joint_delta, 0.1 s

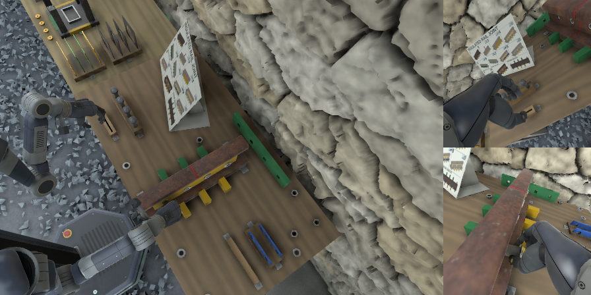R joints 18 -2 -12 105 20 -65 3, 457 -148 92, 4 38 -93, 100 -6 1, 9, tips 15 31 124, 16 65 125, 6 45 63, -10 42 56, -22 42 51. L joints -40 13 62 133 3 -105 -23, 382 253 223, 0 0 -100, -100 0 0, 32, tips 15 -23 124, 23 -70 125, 7 -71 125, -10 -40 66, -21 -39 59. Torso joints 669. Base. Camera 422 -441 1286, 27 30 -91, 83 -56 7

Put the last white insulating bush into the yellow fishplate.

R499501499504499497505491t502521493i503480493m500500500r500499501l501500500 L500500500500500500500501t499501500i500500500m501500500l499500500 B500500500
